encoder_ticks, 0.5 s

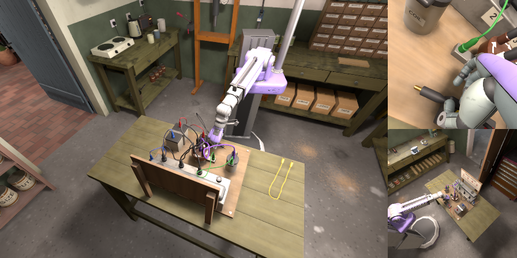R joints 27 80 39 -1 -58 -5, 558 -250 896, -26 6 -96, 89 -38 -26, 11, tips 17 27 104, 18 69 105, 6 36 87, -9 31 78, -18 32 70. Torso joints 706. Base. Camera 1270 -298 1762, -69 -9 -72, -11 99 -2
2357,2963,39,2039,1385,1993,11,17,27,104,18,69,105,6,36,87,-9,31,78,-18,32,70,706,0,0,2048

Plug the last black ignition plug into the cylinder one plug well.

2314,2922,26,1950,1422,2102,11,17,26,103,18,69,105,6,36,87,-8,31,78,-18,32,71,706,0,0,2048
